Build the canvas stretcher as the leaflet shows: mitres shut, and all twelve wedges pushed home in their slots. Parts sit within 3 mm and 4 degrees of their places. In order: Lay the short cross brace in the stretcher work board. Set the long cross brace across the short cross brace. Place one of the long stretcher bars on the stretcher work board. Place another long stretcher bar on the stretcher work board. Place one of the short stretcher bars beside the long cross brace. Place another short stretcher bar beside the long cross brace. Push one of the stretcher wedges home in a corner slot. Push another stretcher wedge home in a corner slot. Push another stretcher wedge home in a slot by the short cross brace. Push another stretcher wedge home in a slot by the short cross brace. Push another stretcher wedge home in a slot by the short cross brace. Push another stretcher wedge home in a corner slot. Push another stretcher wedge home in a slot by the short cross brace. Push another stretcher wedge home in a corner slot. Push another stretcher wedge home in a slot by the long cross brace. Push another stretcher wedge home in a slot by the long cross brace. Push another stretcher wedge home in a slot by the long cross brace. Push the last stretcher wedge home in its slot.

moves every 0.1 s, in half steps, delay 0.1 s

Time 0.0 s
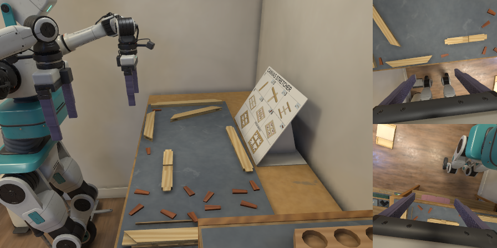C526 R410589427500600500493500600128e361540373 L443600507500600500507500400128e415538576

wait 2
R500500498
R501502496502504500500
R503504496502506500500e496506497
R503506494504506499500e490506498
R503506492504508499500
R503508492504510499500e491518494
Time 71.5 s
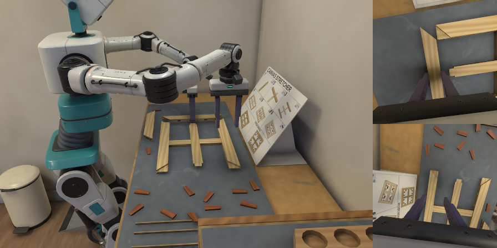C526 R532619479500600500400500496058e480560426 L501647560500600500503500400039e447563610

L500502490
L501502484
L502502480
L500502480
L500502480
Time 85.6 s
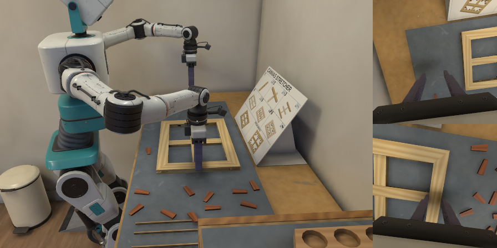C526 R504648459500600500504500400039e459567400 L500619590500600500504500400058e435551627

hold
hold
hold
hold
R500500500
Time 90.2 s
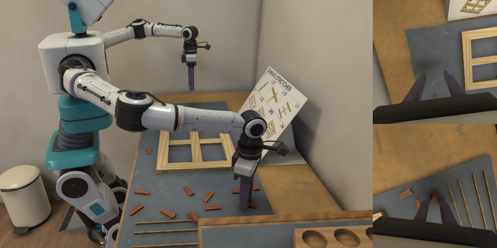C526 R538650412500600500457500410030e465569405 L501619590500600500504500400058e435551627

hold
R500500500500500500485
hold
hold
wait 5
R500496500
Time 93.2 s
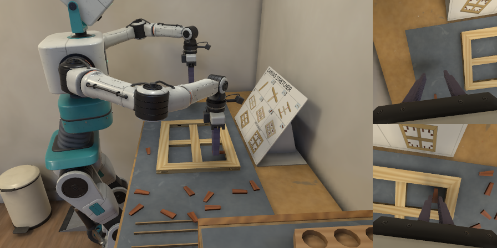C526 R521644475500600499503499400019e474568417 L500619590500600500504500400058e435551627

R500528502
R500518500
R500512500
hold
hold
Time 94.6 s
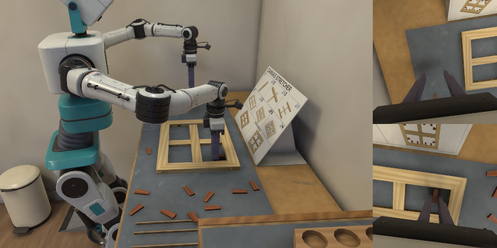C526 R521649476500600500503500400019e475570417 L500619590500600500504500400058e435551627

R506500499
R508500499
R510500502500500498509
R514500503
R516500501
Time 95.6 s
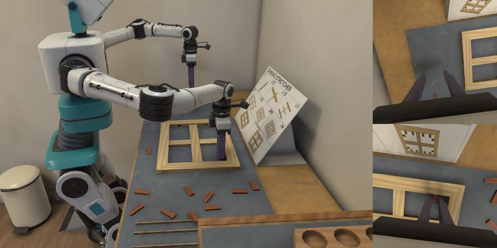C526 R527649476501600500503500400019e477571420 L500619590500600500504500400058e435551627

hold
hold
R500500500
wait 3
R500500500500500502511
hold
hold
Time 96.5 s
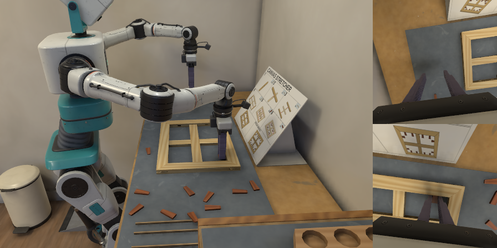C526 R528649476500600500503500400019e477571421 L500619590500600500504500400058e435551627

hold
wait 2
R500496500
R500490500
R498480498
R497472493500496500500
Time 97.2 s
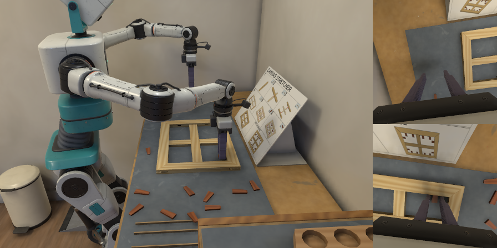C526 R528648476500600500503500400030e477570421 L500619590500600500504500400058e435551627

R495470481500490500500
R490472464500480500500
R484476444500470500500
R479486429500460500500
R475494416500452500500
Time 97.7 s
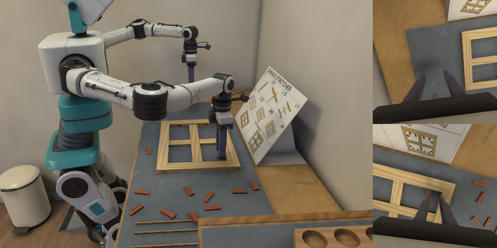C526 R525640468501600500517500402030e472567414 L501619590500600500504500400058e435551627

R474498408500448502500
R475500406500446502500
R473500405500446502500
R472502407498448502500
R476504412498452500500
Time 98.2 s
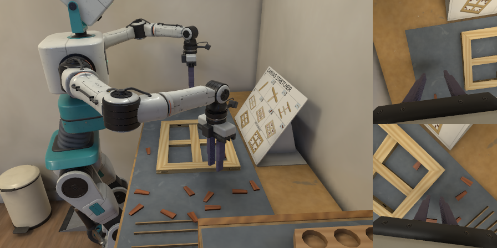C526 R518640442500600501562500422030e457566398 L501619590500600500504500400058e435551627

R479506425500458500500
R482508442500466502500
R489510461500478502500
R496510479500488500500
R498506491
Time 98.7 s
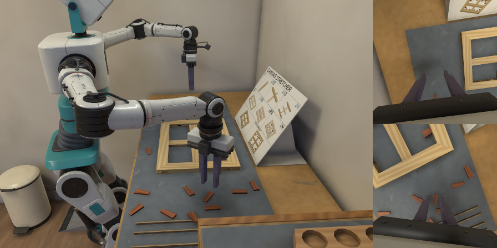C526 R512641424500600500586500449030e446565391 L500619590500600500504500400058e435551627

R498502498
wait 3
R500500500
hold
hold
R500508500
R500518500500498502500
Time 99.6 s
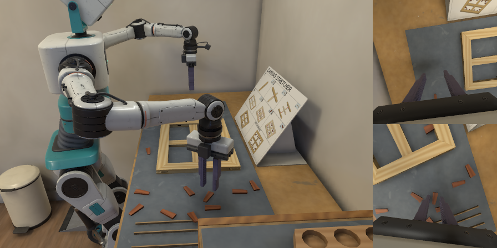C526 R512642423500600500587500450030e445565391 L501619590500600500504500400058e435551627

R500528500
R500534500
R500530500498500500500
R500520500
R500510498
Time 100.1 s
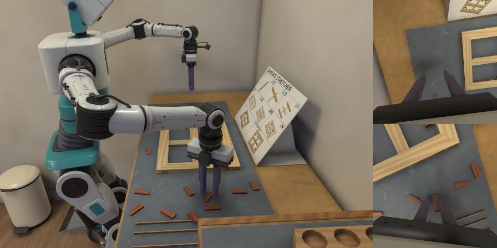C526 R512649423499600500587500451030e446566391 L500619590500600500504500400058e435551627

hold
R500500500
hold
R500500500500500500485
hold
hold
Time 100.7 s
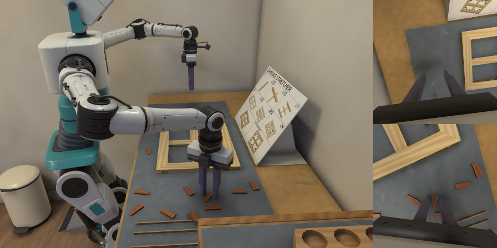C526 R512651423499600499587500451030e447566392 L500619590500600500504500400058e435551627

hold
R500498500
R500492500
R500484502
R499472504500502500500
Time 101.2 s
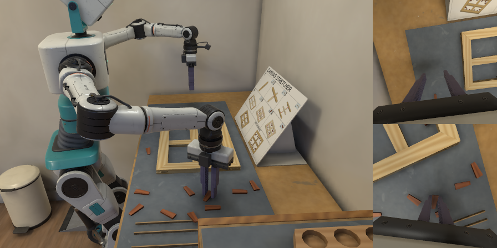C526 R512650423499600499587500451019e446566391 L501619590500600500504500400058e435551627

R497464508500506500500
R488464522500512500500
R478468541500522502500
R470478562500534502500e506492501
R462488576500544500500e511494504
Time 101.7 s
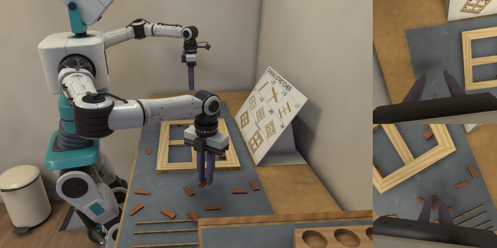C526 R509641430499600499580500440019e445565391 L500619590500600500504500400058e435551627

R456496585500550500500e517500509
R453500591502554500500e526502515
R452500595502554502500
R452500593502554502500
R453504589500552500500
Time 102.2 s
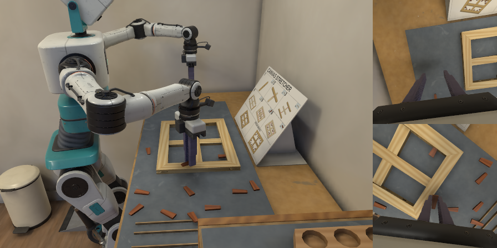C526 R496640455499600499542500409019e451564394 L500619590500600500504500400058e435550627

R458506584500548500500
R467516567502540500500
R475526548502530500500
R485534528502518500500
R492538513
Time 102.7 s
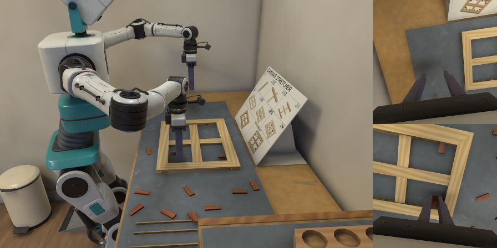C526 R487644473499600500506500400019e462568402 L500619590500600500504500400058e435550627

R497534504500502500500e505504505
R500526500
R502514500
R500508500
hold
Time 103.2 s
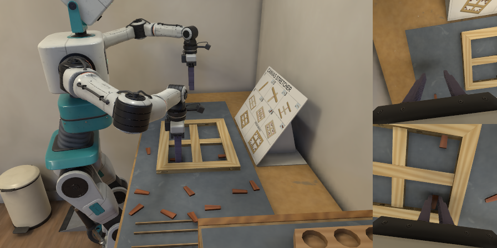C526 R486651474499600500504500400019e464570404 L500619590500600500504500400058e435550627

hold
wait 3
R500496500502500500509
R500488500
R498490500
R496496499
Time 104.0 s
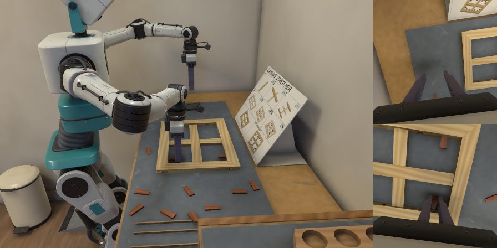C526 R486650474499600501504501400019e463569404 L501619590500600500504500400058e435550627

R494500499
R494500499
R492500501
R490500500
R486500499
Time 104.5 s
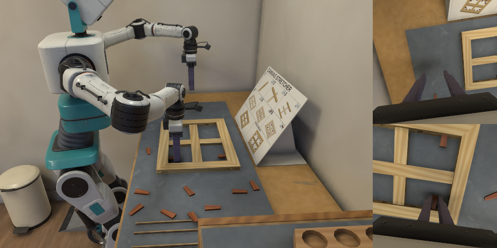C526 R485649474499600501504501400019e463569403 L500619590500600500504500400058e435550627

R484500499500500502500
R486500499
R488500498
R490500498
R494500501
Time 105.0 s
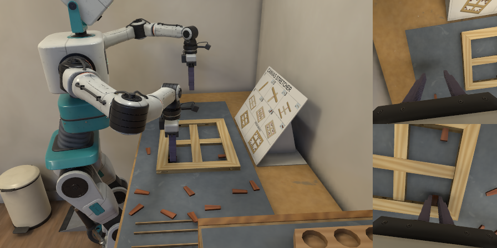C526 R481649474498600500504500400019e462569402 L501619590500600500504500400058e435550627

hold
R498500500
hold
hold
hold
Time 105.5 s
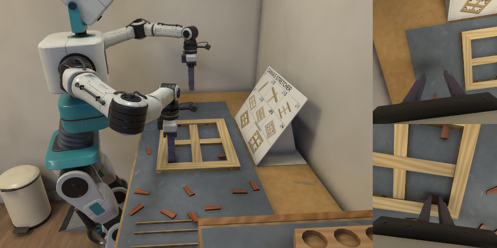C526 R480649474498600500504500400019e461569402 L500619590500600500504500400058e435550627

hold
hold
R502500500500500500511
hold
R500500500
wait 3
R500496500
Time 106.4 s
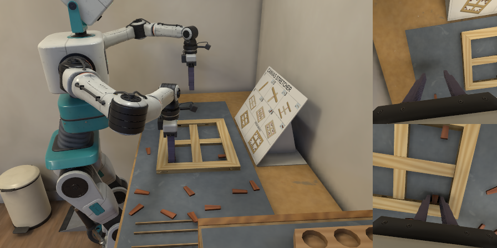C526 R480649474498600500504500400030e461569402 L500619590500600500504500400058e435550627

R500488500
R501478496500502500500
R504470491500506500500
R508466477500516500500
R516468458500528500500
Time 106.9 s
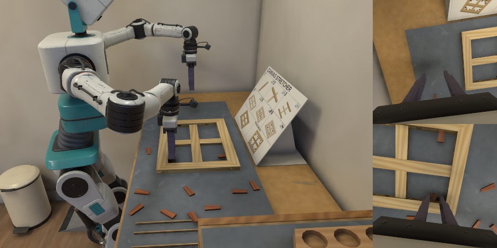C526 R481644472499600501500501400030e460568401 L500619590500600500504500400058e435550627

R522478437498540500500
R529490418498552500500
R536496405498560500500
R537500399498562500500
R535502401498562500500
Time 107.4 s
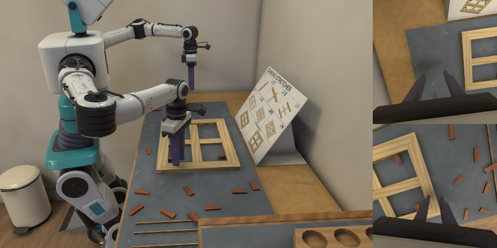C526 R488639451499600500454500411030e446564391 L500619590500600500504500400058e435550627

R534502405498560500500
R530504416498552498500
R524508433498542498500
R517510454498530500500
R509510475498516500500
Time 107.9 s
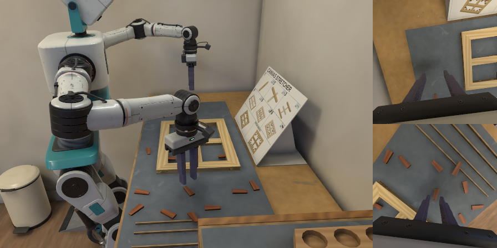C526 R496641428500600500417500444030e435563386 L500619590500600500504500400058e435550627

R504506489
R503502496500502498500
hold
hold
hold
hold
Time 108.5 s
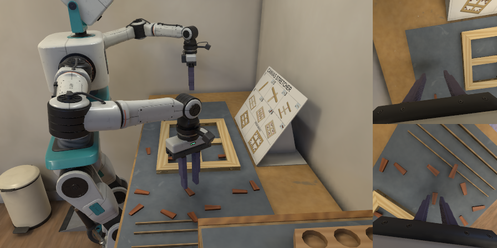C526 R497642426500600500415500448030e434563386 L500619590500600500504500400058e435550627

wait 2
R500508500
R498518500
R498530500
R500536500
R500530500
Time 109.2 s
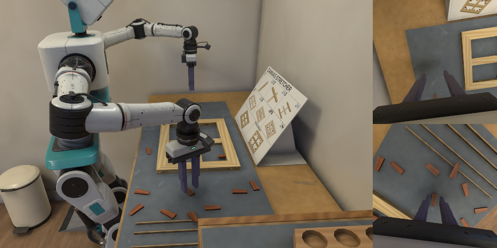C526 R497647426500600500415500448030e435563386 L500619590500600500504500400058e435550627

R500520500
R500510500500500500500
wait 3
R500500500500500500485
hold
hold
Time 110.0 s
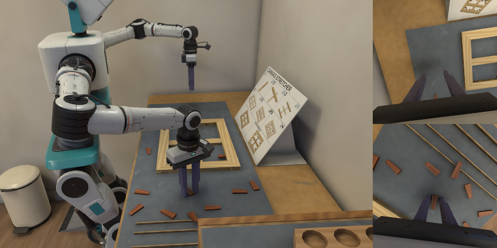C526 R497651426500600500415500448030e436563387 L500619590500600500504500400058e435550627

hold
hold
hold
R500496500
R500490500
R500478502
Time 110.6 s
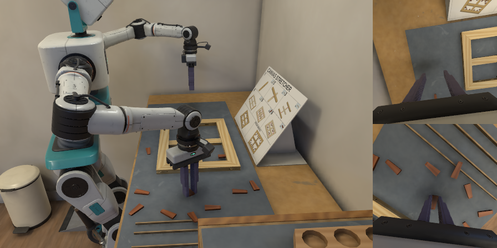C526 R497651426500600500415500448019e436563387 L500619590500600500504500400058e435550627

R499468504500498500500
R497462514500492500500
R495464530500486502500
R491472551500476502500
R489482571500466500500
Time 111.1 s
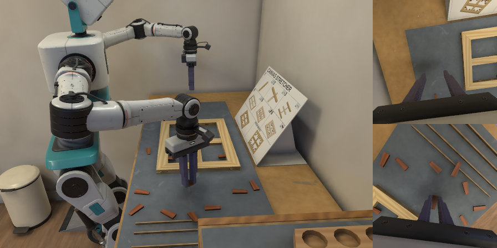C526 R496642429500600500418500443019e436563387 L500619590500600500504500400058e435550627

R486490587500460500500
R484498597500456500500e558506525
R484500601500454500500e565502532
R484500601502452500500
R482500600502452502500
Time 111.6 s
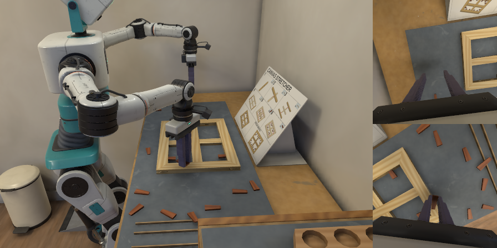C526 R492640454500600499446499416019e449564393 L501619590500600500504500400058e435550627

R481500602502454502500
R482502598502456500500
R483506592502456500500
R486512579502464500500e552508562
R491522559502474500500e537508552
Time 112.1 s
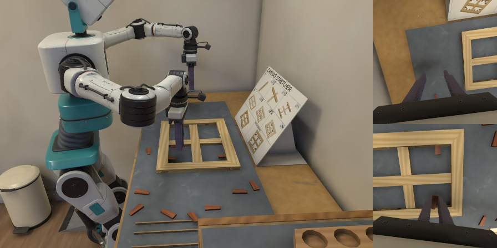C526 R487640481499600499488499401019e469568409 L500619590500600500504500400058e435550627

R495530538502482500500e522512535
R497538518500490500500
R499536508
R498528502
R500518500
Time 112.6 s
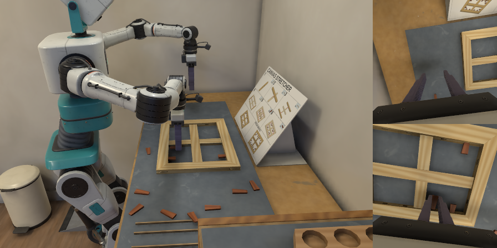C526 R486649491499600499504499400019e475571418 L501619590500600500504500400058e435551627

R500510500
hold
R500504500
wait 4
R500496500502496500509
R500490500502494500500
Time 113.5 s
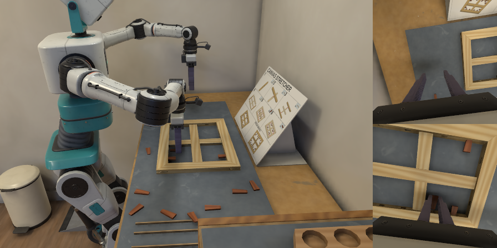C526 R486651491499600499503499400019e475572418 L500619590500600500504500400058e435551627

R500490500
R496494499
R494498499
R494500499
R492500499500498500509
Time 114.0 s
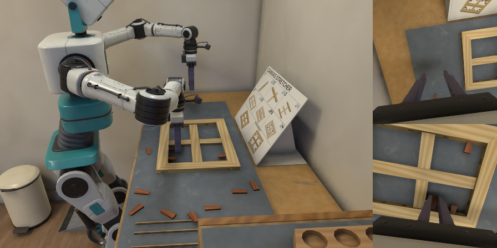C526 R485649491499600500506500400019e474571417 L500619590500600500504500400058e435551627

R490500500
R486500499
R484500499
R486500499
R488500500
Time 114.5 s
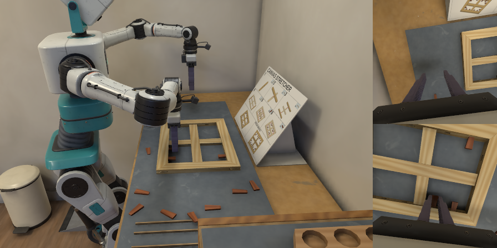C526 R482649491500600500507500400019e474572417 L501619590500600500504500400058e435550627

R490500500
R492502499
hold
hold
hold
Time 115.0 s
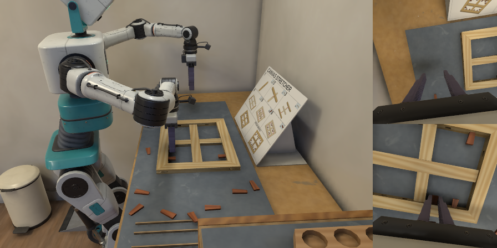C526 R480649490499600500507500400019e474572416 L500619590500600500504500400058e435550627

hold
hold
hold
hold
R500500500500500500511
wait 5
R500494500
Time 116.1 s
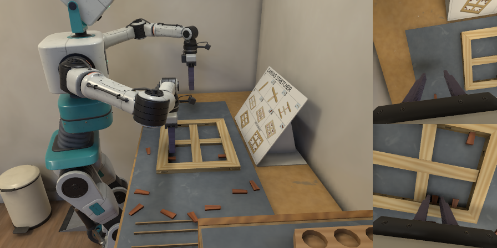C526 R480649491499600500507500400030e474572416 L500619590500600500504500400058e435551627

R500488500
R500478498
R504468491
R511466476500502500500
R518470457
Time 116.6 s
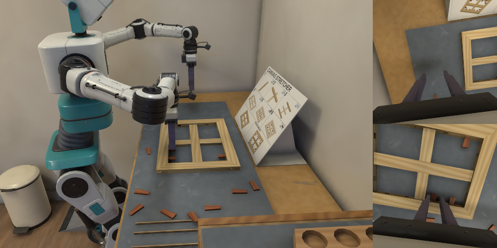C526 R480644489500600500507500400030e473570415 L500619590500600500504500400058e435551627

R524478437
R531488418500502500500
R538496405
R539500399498502500500
R539500399498504500500
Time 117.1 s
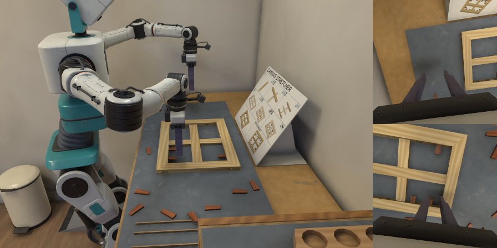C526 R488640468500600501505501400030e460566400 L500619590500600500504500400058e435551627

R539500399
R539500399498502500500
R539500399498502500500
R539500399
R538500401498502500500
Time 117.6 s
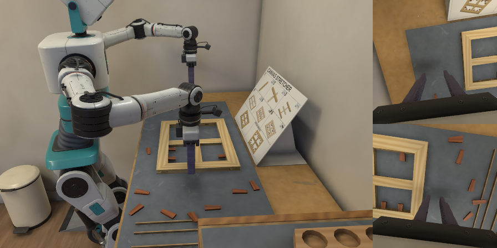C526 R499640439499600500502500400030e444564390 L500619590500600500504500400058e435551627

R538502401498504500500
R538504403
R532506416500502498500
R526508434
R519508455
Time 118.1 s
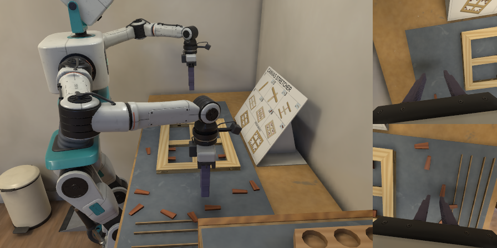C526 R509641414499600501500501400030e439564388 L501619590500600500504500400058e435551627

R511508476
R504506489498502500500
R503504496
hold
hold
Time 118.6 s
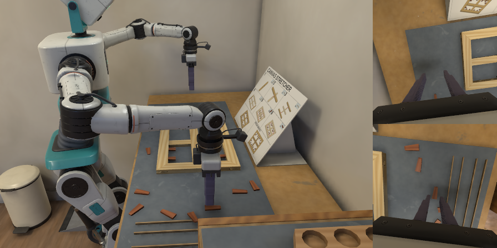C526 R511642409500600500499500400030e440564388 L500619590500600500504500400058e435550627

hold
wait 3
R500508500
R498518500
R498528500
R500534500
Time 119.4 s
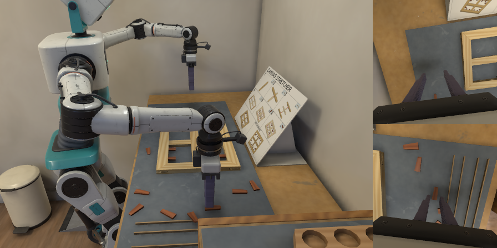C526 R511645408500600500499500400030e440564388 L500619590500600500504500400058e435551627

R500530500498498500500
R500520500
R500510502500500498500
hold
hold
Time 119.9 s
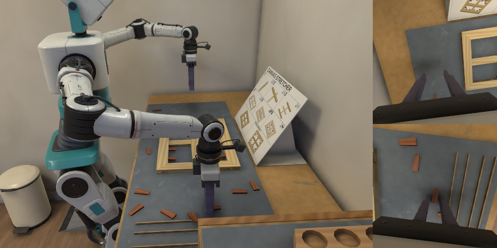C526 R511651409500600500500500400030e441565389 L501619590500600500504500400058e435550627

hold
R500500500500500500485
hold
hold
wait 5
R500494500
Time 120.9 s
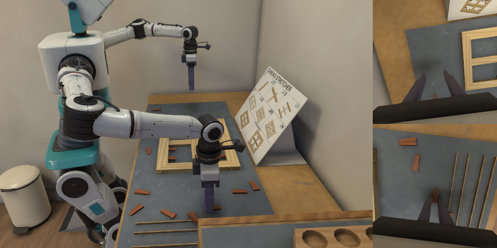C526 R511651409500600500500500400019e440565389 L500619590500600500504500400058e435551627

R500488500
R500478502
R501466506
R503462517
R503464537
